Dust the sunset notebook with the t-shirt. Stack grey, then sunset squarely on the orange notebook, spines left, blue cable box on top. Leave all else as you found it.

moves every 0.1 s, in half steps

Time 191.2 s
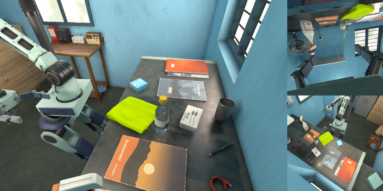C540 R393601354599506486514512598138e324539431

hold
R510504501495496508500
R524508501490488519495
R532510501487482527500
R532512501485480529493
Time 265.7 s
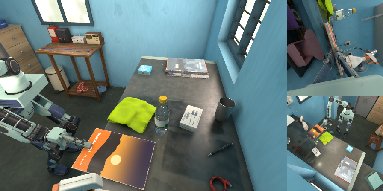C540 R433650342596502474502400499009e321573359

R500428498e480454514
R500410500499500494500
R500402502497500492500
R502404500
R502404498e476436536
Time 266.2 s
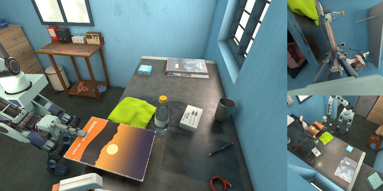C540 R433630342596501473501400500009e316554367

R500406498e474438537
R500404500e475442542
R500404502e475446544
R500404500e475448546
R500404498e477452546
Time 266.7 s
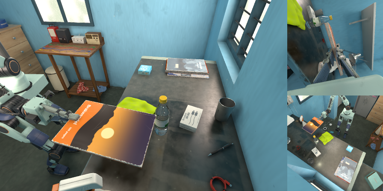C540 R433602342596502474502400500009e309537381

R500404498e479456548
R500412500e481462546
R500444500
R500480500
hold
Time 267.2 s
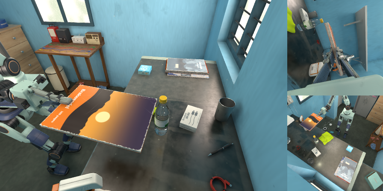C540 R433585342596501474501400500009e306528391

hold
hold
B502502500
B506506500
B511510500
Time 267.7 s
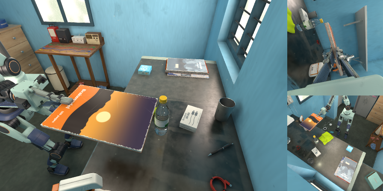C540 R434585343596501474501400500009e307528392

B515514500
B518517500
B521521500
B525524500
B528527500
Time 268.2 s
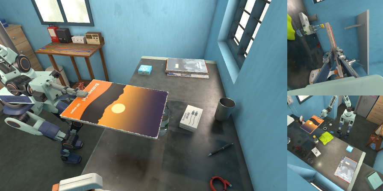C540 R445585352596501474501400500009e318528401

B531530500
B533532501
B535534501
B537536500
B538537500
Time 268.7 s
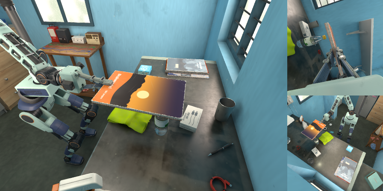C540 R465585369596501474501400500009e338528418

B539538500
B539537500
B539538500
B538537500
R498498500499500494500 B537536500
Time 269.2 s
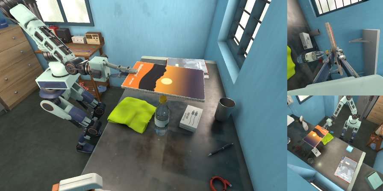C540 R488585389596501474501400500009e361528438

B536534501
B534533501
B532531500
B529528500
B526525500
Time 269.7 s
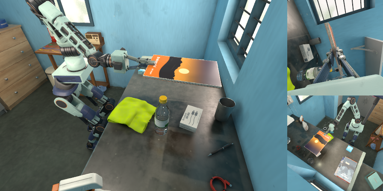C540 R508585405596500474500400500009e380529454

B523523500
B519519500
B515515500
B512511500
B508508500
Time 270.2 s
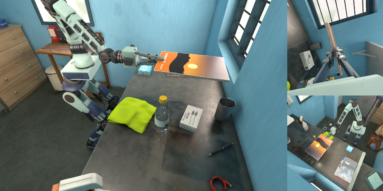C540 R518585414596500474500400500009e391529463

B504504500
hold
hold
hold
hold
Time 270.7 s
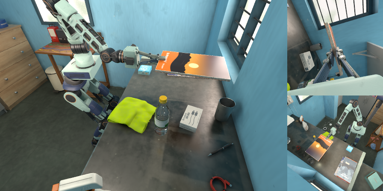C540 R519585415597500474500400500009e392529463

R505508547
R512518592498498496500
R518524615498496498500
R516526608500494500500e522492520
R515530604500494498500e523496511
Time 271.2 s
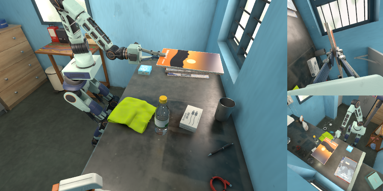C540 R522591437597500474500400500009e397526470

R515530604e532500503
R517534604500494498500e536504500
R517534606e540510498
R515534604498494498500e545514493
R515538604498494498500e555522490
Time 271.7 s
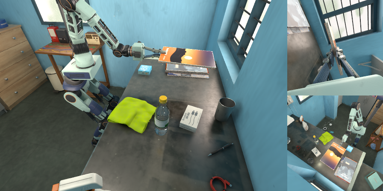C540 R526599462597501476501400500009e409528472

R515540602500494498500e561526491
R515540602500494498500e567532495
R513538602e573538498
R513540600500494496500e578544502
R515544600500492498500e580552507
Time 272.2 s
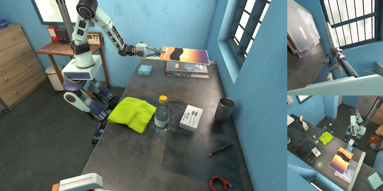C540 R529610491598501479501400500009e428537473

R516544598e581556515
R514546598500494498500e584560525
R512544594e577560530
R506526555e546540519
R500506516e513514505
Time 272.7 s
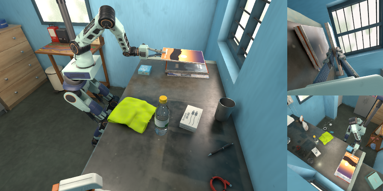C540 R533623517599502483502400499009e447551479

R498496498498498496500e502502498
Re502502498
hold
hold
R532500503502502504500e500496500
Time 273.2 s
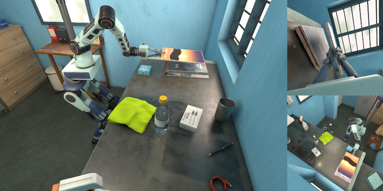C540 R533623517599502484502400500009e447551479

R562506507503500512500e498494502
R559516510503500512500e508504505
R539524512501500506500e519518506
R520524516e522520504
R507518513e518520504
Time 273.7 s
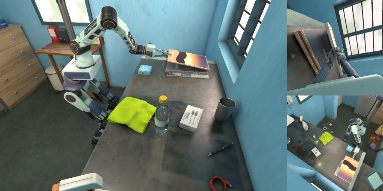C540 R546629520598514484513401497009e449552481

R499518506e516518500
R500518502500500500510e512516497
R500508500e504508496
R498494500500500500515
R498498500501500512500
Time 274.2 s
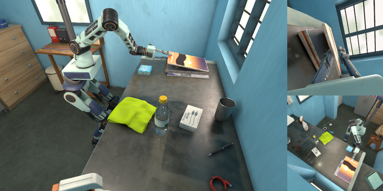C540 R546631521597516484516401497025e451555481

R500504498503500525505
R500506498505500531500
R502508500507500533503e468460503
R502510500507500533500e472466503
R502510500505500531503e473468509
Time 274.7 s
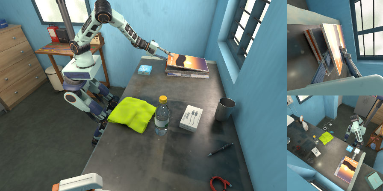C540 R546634520589544485543410493036e443544482

R502510500505500531500e476470516
R500510502507500529500e480474516
R488504503504500519500e483480510
R473500505
R465498506
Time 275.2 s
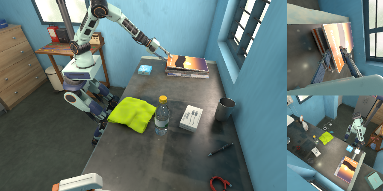C540 R543635521580559486558419490037e438538485

R465498506
R463500504
R463502504
R477502504
R492500503
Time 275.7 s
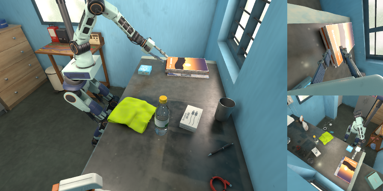C540 R535635522580559486558419490037e434534486

hold
hold
R488460503e465472506
R474424503502502500514e429446521
R468440497512510501500e433452521
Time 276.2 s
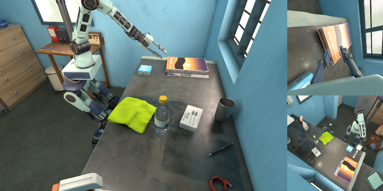C540 R531625523580559486557419488044e426528489

R473478491524518505526e455474509
R475496485528522505500
R471496485528522503517
R471498487528524503500
R471498485528524505522
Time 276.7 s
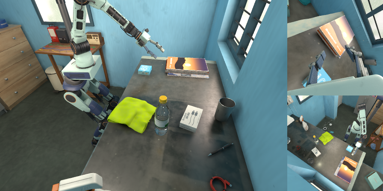C540 R523624519574565486554429456082e415523491

R473500487528524505500
R471500485528524505522
R471502487526524505500e473488505
R471502487524526505523
R473502485524528505500
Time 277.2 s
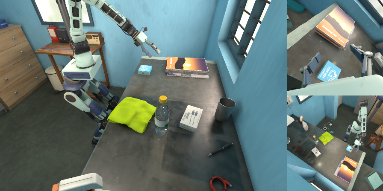C540 R515624515568572486543446428119e407519493

R473502485526526505500
R471504487526526505500
R471504487524526505500
R471506487522528504500
R471506487521528506500
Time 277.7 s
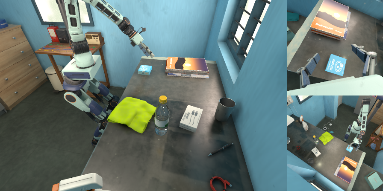C540 R507625511562578486523466409122e400516498

R473506487521528506500
R473506487522528504500
R473508487522528504500
R471508487522530504500
R473510487519530506500
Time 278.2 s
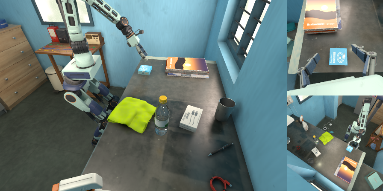C540 R500627508554583487496487401122e395515501

R473510487519530506500
R473510487520530504500
R475510487518528504500
R485508494510516503500
hold
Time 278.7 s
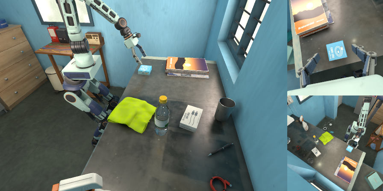C540 R494629505549586488475500403122e392514500

hold
hold
hold
hold
R508514497e520506484
R517530494500502500500e539512470
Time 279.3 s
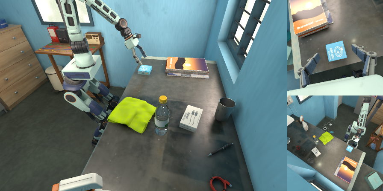C540 R495630505549586487475500403122e394515499

R521538496e548514467
R518540498500500500497e549516471
R514548498e551518477
R510552499500500500494
R502550502
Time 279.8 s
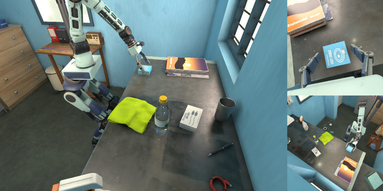C540 R499643504548587487475500403116e408520491

R496538502
R496520502
hold
hold
R500500500500500500460
hold
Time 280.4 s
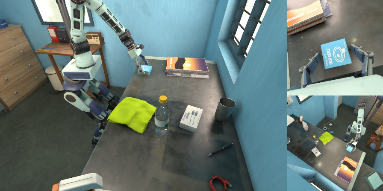C540 R499648504548587487475500403116e412521490

hold
hold
hold
hold
hold
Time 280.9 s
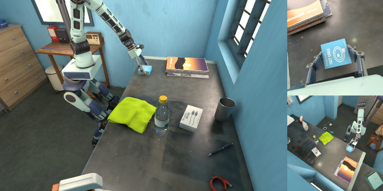C540 R499648504548587487475500403088e412521490

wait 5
R500500498
hold
R500500498
hold
hold
R500466498
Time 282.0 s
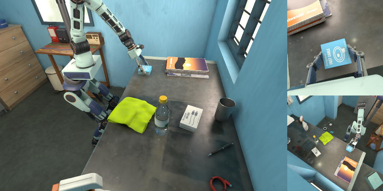C540 R499648504548587487475500403088e412521490

R500432498
R500416502
R508424503
R544444507500498500500
R583466511500496500500
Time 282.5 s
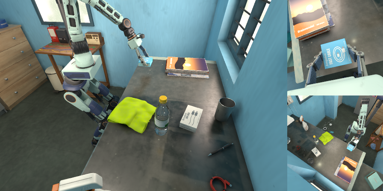C540 R502629504549586487475500403088e400517494

R605480513
R605484513500498500500
R603486513500496498500
R605488511
R603490511498496496500
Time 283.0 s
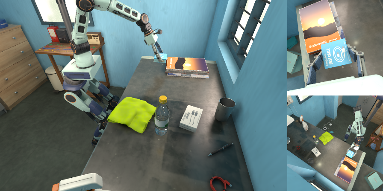C540 R531625508547587489478500402088e424530481

R603492513498496496500
R605494513
R607496514500496498500
R607498514
R607500514498496496500
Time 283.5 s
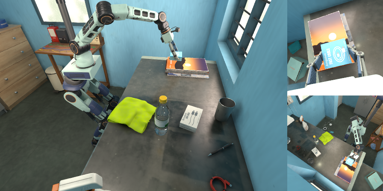C540 R560624512547588491481500402088e447548484

R607504514
R599508511498498496500
R562506507
R522498502
hold
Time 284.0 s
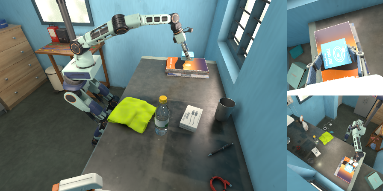C540 R579625514548587491483500401088e462565494

hold
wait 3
R500498500
hold
hold
hold
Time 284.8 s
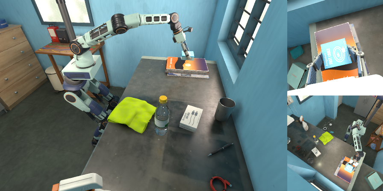C540 R579625514549587491483500401088e461564494

R498534500
R498566500500498500500
R500562500
R498534500
R498514500
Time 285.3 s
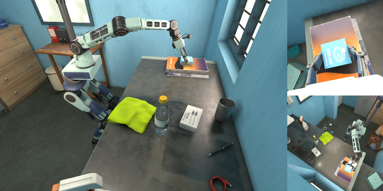C540 R579636514549587492484500401088e462567492

hold
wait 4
R500502502
hold
hold
R500502502502500500524
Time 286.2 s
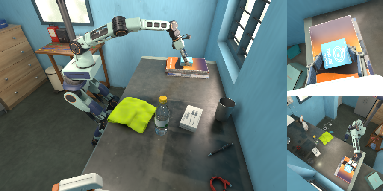C540 R579637514550586491484499401088e462567492

hold
R500500500
hold
hold
hold
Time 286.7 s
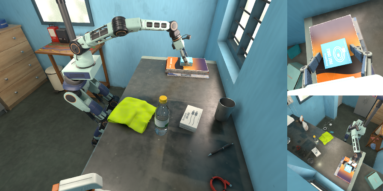C540 R579637514549587492484500401112e462567491

R496480500
R488446501
R474424503
R459424506
R449430509
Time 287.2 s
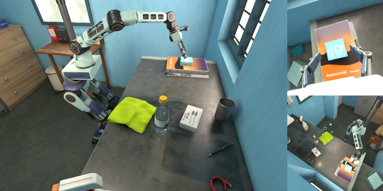C540 R572621515550586492484500401112e457558490

R441436510
R436442511e449436492
R434444511
R449456509
R477480504
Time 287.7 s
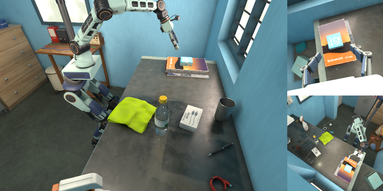C540 R557607518550586492484500401112e443542487

hold
hold
hold
hold
hold
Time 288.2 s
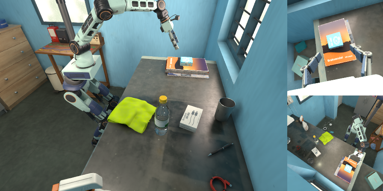C540 R557607518549587492484500401112e443542487

hold
hold
hold
hold
